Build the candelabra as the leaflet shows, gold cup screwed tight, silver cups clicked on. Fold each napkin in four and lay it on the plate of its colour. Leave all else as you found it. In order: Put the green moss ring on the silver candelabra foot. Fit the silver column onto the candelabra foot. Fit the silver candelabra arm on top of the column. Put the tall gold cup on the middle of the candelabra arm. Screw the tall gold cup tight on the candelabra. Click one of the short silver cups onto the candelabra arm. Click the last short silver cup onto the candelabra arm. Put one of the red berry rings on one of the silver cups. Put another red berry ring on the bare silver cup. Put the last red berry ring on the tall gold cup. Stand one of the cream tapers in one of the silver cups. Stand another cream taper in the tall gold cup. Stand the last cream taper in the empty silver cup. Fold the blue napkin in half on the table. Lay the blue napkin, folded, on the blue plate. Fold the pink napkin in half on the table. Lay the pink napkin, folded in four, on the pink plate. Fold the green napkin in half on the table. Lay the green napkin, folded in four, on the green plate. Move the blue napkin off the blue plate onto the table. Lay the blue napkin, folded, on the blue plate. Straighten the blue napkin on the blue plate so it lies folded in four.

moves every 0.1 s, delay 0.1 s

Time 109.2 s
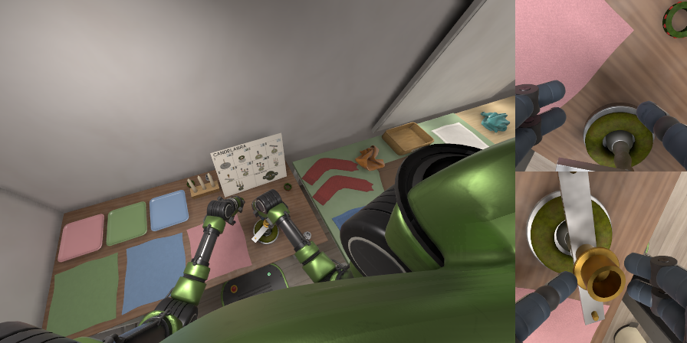C558 R511723322523595480572469438040t500471645i512528647m488529646e559654252 L474726330500600500552500585055t500537645i512464646m488465646e447656232 E480558

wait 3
R500499499500498500500
R500499498500494500500
R499499498500488500500
R499499498500482500500
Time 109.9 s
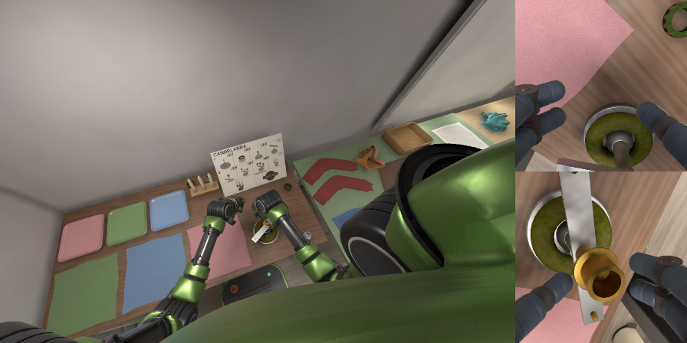C558 R511722322524595480573469439044t500469645i512530647m488530646e559654252 L474726330500600500552500585055t500537645i512464646m488465646e447656232 E480558

R499500497500474500500
R499500497500467500500
R499500497500460500500
R499499496500456501500
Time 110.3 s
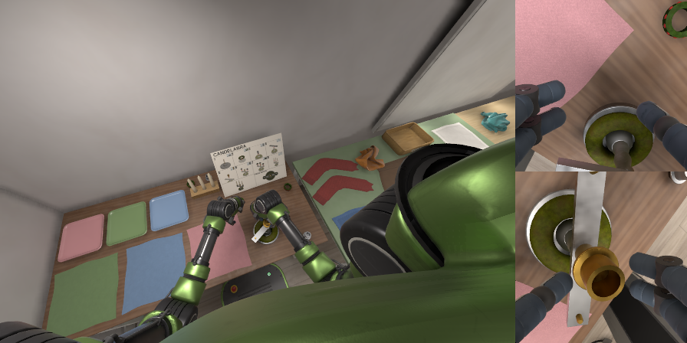C558 R511722322528595487586469460044t500469645i512530647m488530646e560654252 L474726330500600500552500585055t500537645i512464646m488465646e447656232 E480558

R499499496500454501500
R500499496500453501500
R500500496500453500500
R500500496500453500500
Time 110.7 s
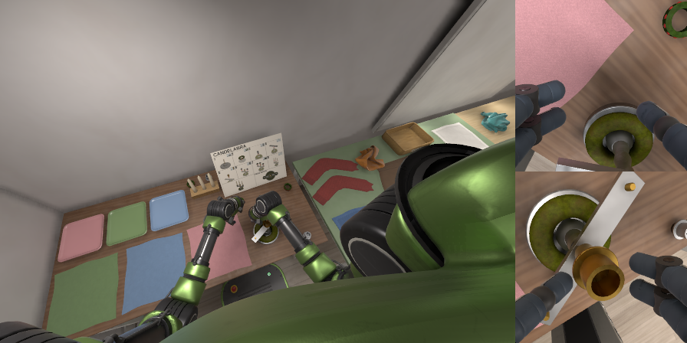C558 R511722321531595502595469507044t500469645i512530647m488530646e560654251 L474726330500600500552500585055t500537645i512464646m488465646e447656232 E480558

R501499497500453500500
R501499497500453500500
R502499497500452500500
R502500496499452500500
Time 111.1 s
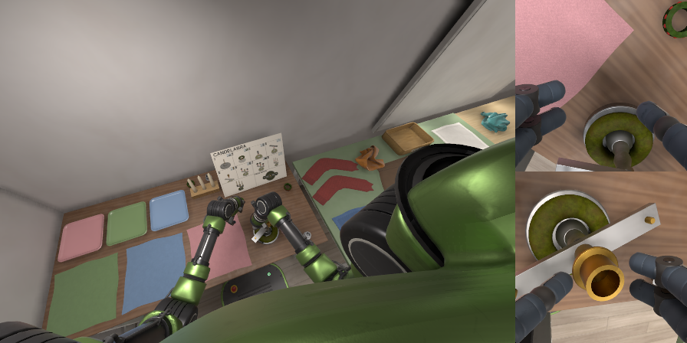C558 R511722321526595518578469555044t500469645i512530647m488530646e561654250 L474726330500600500552500585055t500537645i512464646m488465646e447656232 E480558

R502500497499453500500
R502499497499453500500
R502499498500453500500
R502499498500453500500
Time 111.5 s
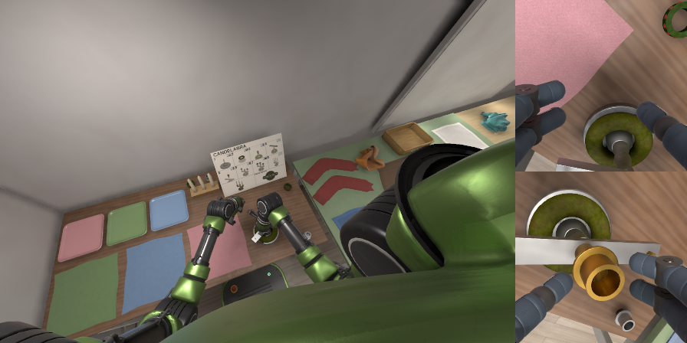C558 R512722320513595528539469587044t500469645i512530647m488530646e561654250 L474726330500600500552500585055t500537645i512464646m488465646e447656232 E480558

R503500498500453500500
R503500499500453500500
R503499499500452500500
R502499500500452500500
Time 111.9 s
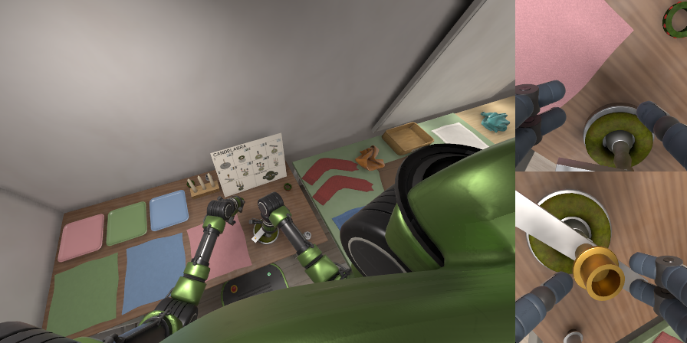C558 R512722320496595531489469594044t500469645i512530647m488530646e561653249 L474726330500600500552500585055t500537645i512464646m488465646e447656232 E480558

R502499500500452499500
R502500500500453499500
R502500500500453499500
R502500500500453500500
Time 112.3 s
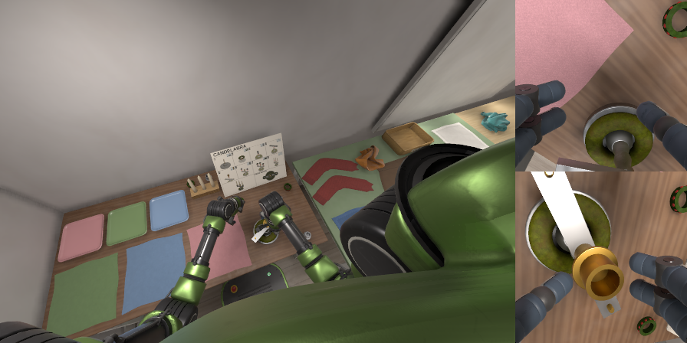C558 R513722321481595524442469575044t500469645i512530647m488530646e561653249 L474726330500600500552500585055t500537645i512464646m488465646e447656232 E480558

R502499501500453500500
R502499501500452500500
R502499501500452499500
R501499501501452499500
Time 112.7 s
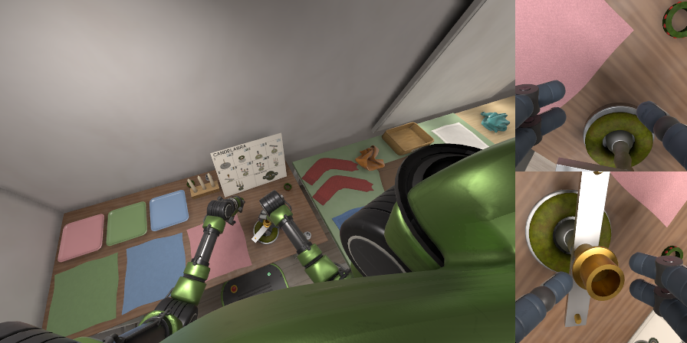C558 R513722321471595511412469535044t500469645i512530647m488530646e560654249 L474726330500600500552500585055t500537645i512464646m488465646e447656232 E480558

R500499501501453499500
R500500501501453500500
R500500502500453500500
R500500502500453500500
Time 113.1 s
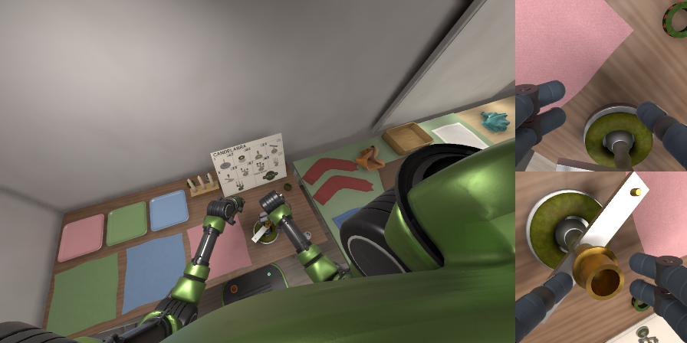C558 R513722321469595495406469484044t500469645i512530647m488530646e560654250 L474726330500600500552500585055t500537645i512464646m488465646e447656232 E480558

R499499502501452500500
R499499501501452500500
R499499500501453500500
R498499500501453500500
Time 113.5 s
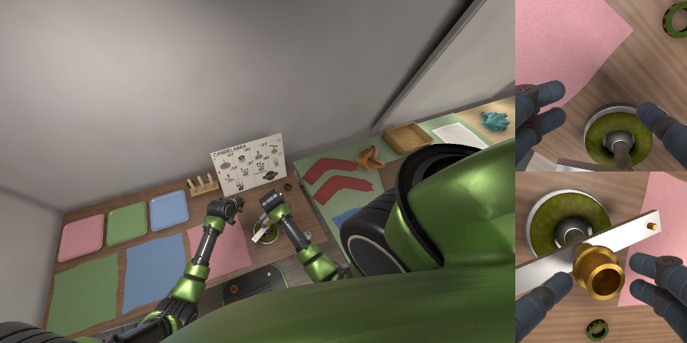C558 R513722322476595480428469438044t500469645i512530647m488530646e559654250 L474726330500600500552500585055t500537645i512464646m488465646e447656232 E480558

R498500500501453500500
R498500501501453500500
R498500500501455500500
R498499500500458500500
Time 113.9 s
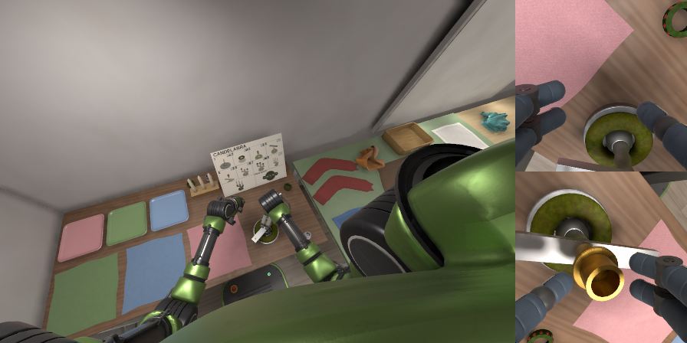C558 R512722322490595471470469410044t500469645i512530647m488530646e559654251 L474726330500600500552500585055t500537645i512464646m488465646e447656232 E480558

R498499499500465500500
R498499499500471500500
R498499499501479500500
R499500499501486500500
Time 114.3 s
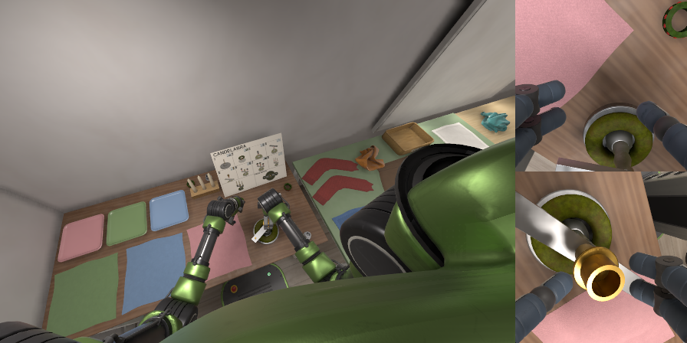C558 R512722322503595469509469406044t500469645i512530647m488530646e559654251 L474726330500600500552500585055t500537645i512464646m488465646e447656232 E480558

hold
R500500499500497500500
hold
hold
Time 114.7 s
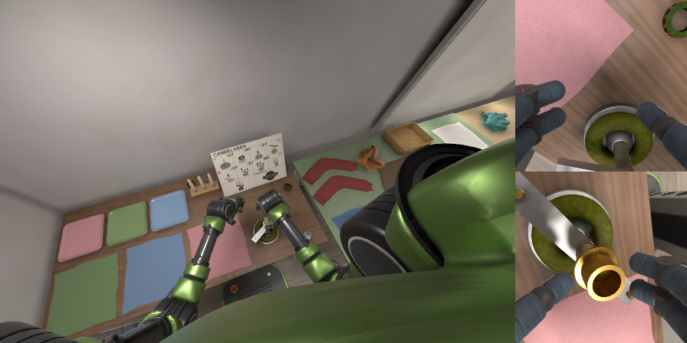C558 R512722322507595470521469407044t500469645i512530647m488530646e559654251 L474726330500600500552500585055t500537645i512464646m488465646e447656232 E480558

R500499499
hold
Rt500505500i500495500m500495500
hold
R500499499500500501500t500505500i500495500
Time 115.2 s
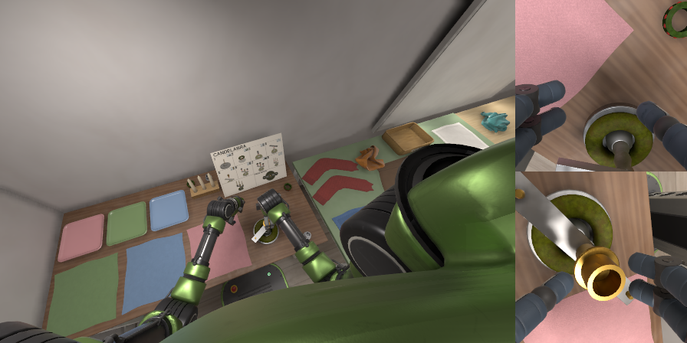C558 R512722322507595470521469407040t500471645i512528647m488528646e559654251 L474726330500600500552500585055t500537645i512464646m488465646e447656232 E480558

Rt500505500i500495500m500495500
R501500499t500505500i500495500m500495500
Rt500505500i500495500
Rt500505500i500495500m500495500
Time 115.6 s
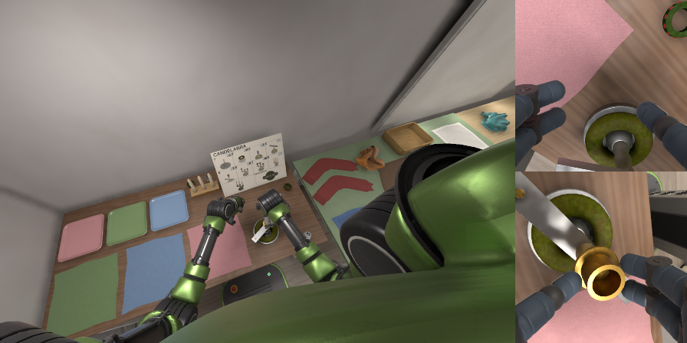C558 R512722322506595470521469407028t500477645i512522647m488522646e559654251 L474726330500600500552500585055t500537645i512464646m488465646e447656232 E480558

Rt500502500i500498500m500501500
Rt500508497i500494498m500494498
Rt500516493i500487495m500487495
Rt500522490i500482493m500481493
hold
Ri500483494
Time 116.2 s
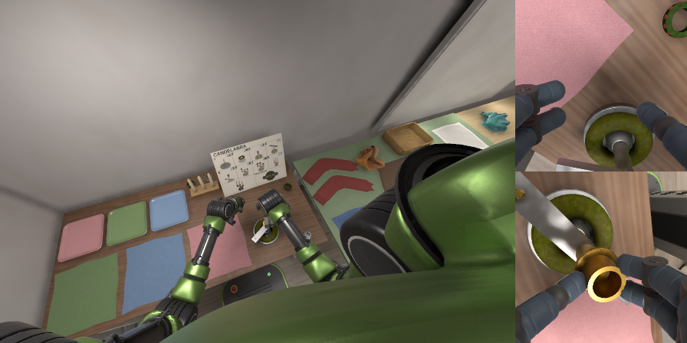C558 R512723322506595470521469407022t500481644i512520646m488521646e559654251 L474726330500600500552500585055t500537645i512464646m488465646e447656232 E480558

Rm500482494
hold
R500498499500502500500t500518493i500485495m500484495
R500499499500504500500t500513495i500489496m500487496
R500499499500509500500
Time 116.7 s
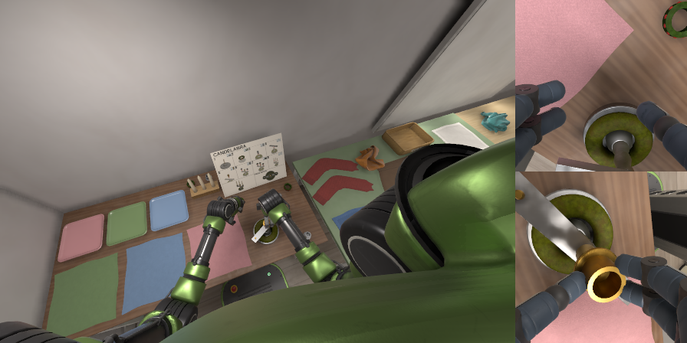C558 R512723322506595470520469407021t500481644i512519646m488520646e559654251 L474726330500600500552500585055t500537645i512464646m488465646e447656232 E480558

R500499499500514500500
R501499499500519500500
R501499499500524500500
R501499499500527500500t500516494i500487495m500485495
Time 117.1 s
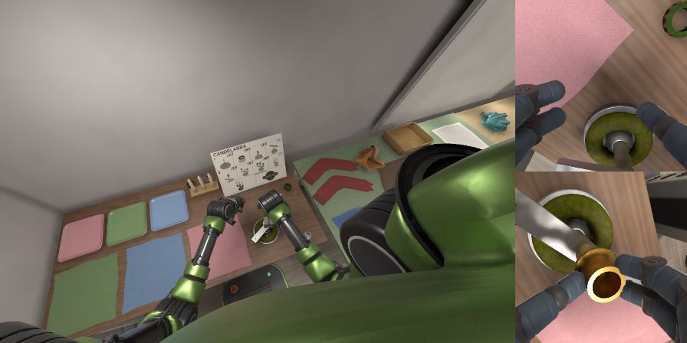C558 R512723322501595470505470405022t500481644i512519646m488520646e559654251 L474726330500600500552500585055t500537645i512464646m488465646e447656232 E480558

R502499499500529500500t500514495i500489496m500487496
R502499499500529500500t500515495i500488496
R502499499500530500500t500514495i500489496
R501499499500530499500
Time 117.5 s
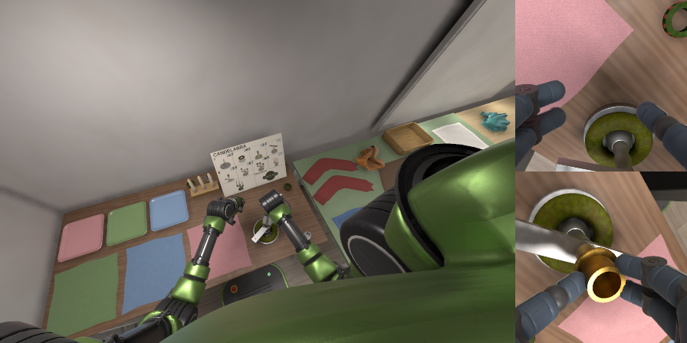C558 R512723322491595471475469408022t500481644i512519646m488520646e560654250 L474726330500600500552500585055t500537645i512464646m488465646e447656232 E480558

R501499499499530499500
R501499498499529500500t500515495i500488496m500486495
R501499498500529500500t500517493i500486495m500484494
R501499498500530500500t500519492i500484494m500483493
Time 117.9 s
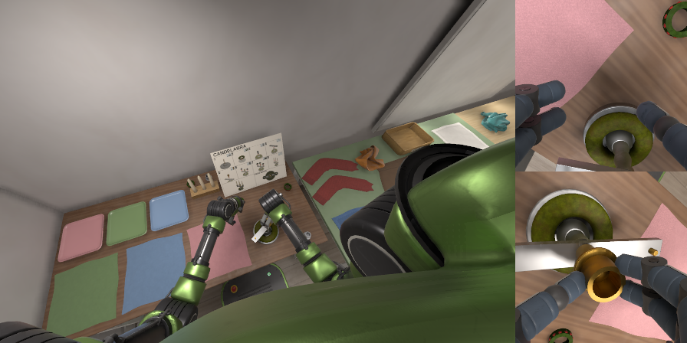C558 R513723322482595475446469422022t500481644i512519646m488520646e559654250 L474726330500600500552500585055t500537645i512464646m488465646e447656232 E480558

R501499498500530500500t500520492i500483494m500482493
R501499498500530500500
R501499498500529500500
R501499498500529500500
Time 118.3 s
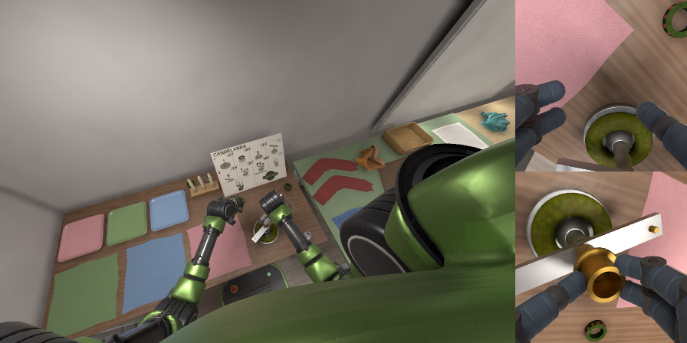C558 R513723322475595483423469444021t500481644i512519646m488520646e560654250 L474726330500600500552500585055t500537645i512464646m488465646e447656232 E480558

R501499498499530500500
R501499498499530500500
R501499498499530500500
R500499498500529500500
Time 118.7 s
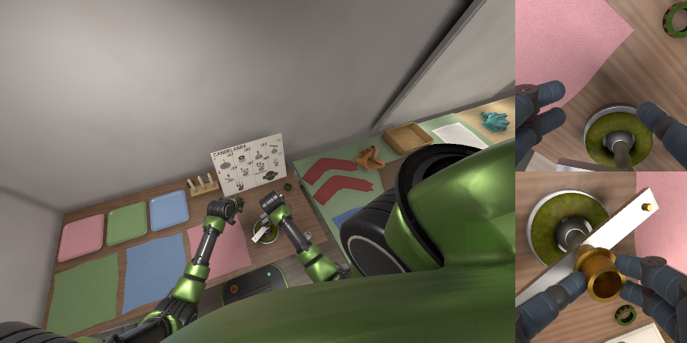C558 R513723321470595492409469473021t500481644i512519646m488520646e560654250 L474726330500600500552500585055t500537645i512464646m488465646e447656232 E480558

R500499498500529500500
R500499498500529500500
R500499498500530500500
R500499498500530500500
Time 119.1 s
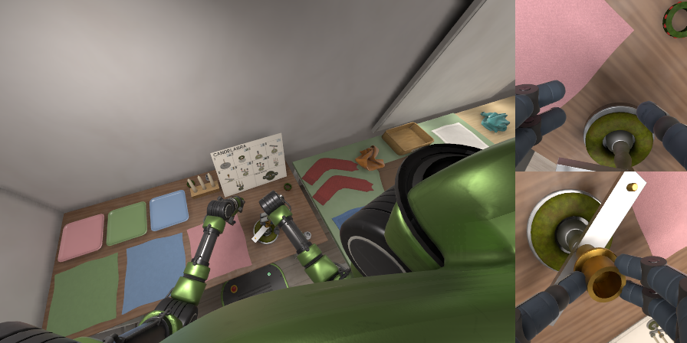C558 R513723321470595502405470504021t500481644i512519646m488520646e561654249 L474726330500600500552500585055t500537645i512464646m488465646e447656232 E480558

R500499498500530501500
R500499498500530501500
R500499498500530501500
R500499498500529500500
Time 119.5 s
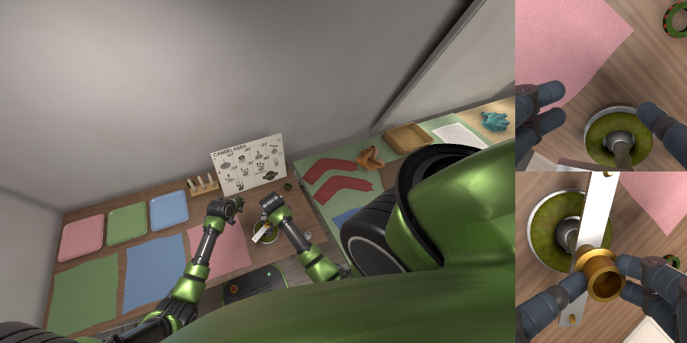C558 R513723321472595512412469536021t500481644i512519646m488520646e561653249 L474726330500600500552500585055t500537645i512464646m488465646e447656232 E480558

R500499498500529500500
R499499498500530500500
R499499498500530501500
R499499498500530501500
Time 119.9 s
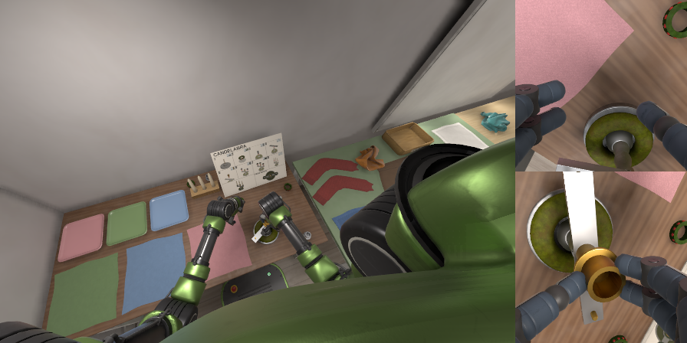C558 R513723320478595521428470563021t500481644i512519646m488520646e561653249 L474726330500600500552500585055t500537645i512464646m488465646e447656232 E480558

R499499498500530501500
R499499499500530501500
R499499499500530501500
R499499499500530501500
